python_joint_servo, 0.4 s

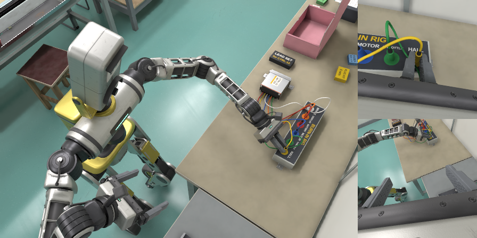R joints 83 60 -28 109 -57 90 -9, 364 -184 413, 25 78 -57, 95 -30 1, 110. L joints 44 52 -47 90 -133 38 20, 632 292 66, 82 -21 -53, -25 -97 0, 11. Torso joints 394. Base. Camera 612 -349 1163, -32 44 -84, 86 50 -7
right.servo_j([1.457, 1.048, -0.485, 1.901, -0.995, 1.564, -0.155])
right.gripper.move(0.110)
left.servo_j([0.772, 0.909, -0.815, 1.568, -2.323, 0.659, 0.349])
left.gripper.move(0.011)
torso.move(0.394)
base.move(0.000, 0.000, 0.000)

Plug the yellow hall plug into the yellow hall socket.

right.servo_j([1.454, 1.050, -0.484, 1.903, -0.994, 1.563, -0.156])
left.servo_j([0.770, 0.914, -0.809, 1.580, -2.329, 0.659, 0.357])
left.gripper.move(0.027)
